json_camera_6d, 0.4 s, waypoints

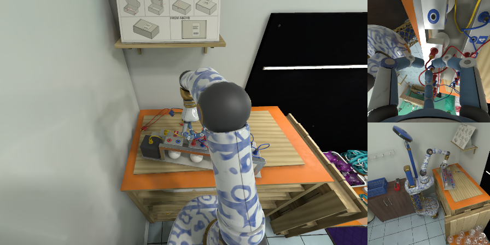R 45 64 672, 11 90 42, 70 -37 61, 21, tips 0 -18 132, 16 9 132, -16 10 133. Base. Head -3 46. Camera 1597, 0 -70 -72
{"arm": {"position": [0.045, 0.064, 0.672], "rotation": [-0.707, -0.231, 0.668, 0.699, -0.369, 0.612], "gripper": 0.021, "thumb": [0.000, -0.018, 0.132], "index": [0.016, 0.009, 0.132], "middle": [-0.016, 0.010, 0.133]}, "base": [0.000, 0.000, 0.000], "head": [-0.052, 0.800]}

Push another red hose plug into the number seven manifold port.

{"arm": {"position": [0.037, -0.015, 0.688], "rotation": [-0.471, -0.493, 0.732, 0.882, -0.239, 0.407], "gripper": 0.020, "thumb": [0.000, -0.017, 0.132], "index": [0.016, 0.009, 0.132], "middle": [-0.015, 0.009, 0.132]}, "base": [0.000, 0.000, 0.000], "head": [-0.052, 0.801]}
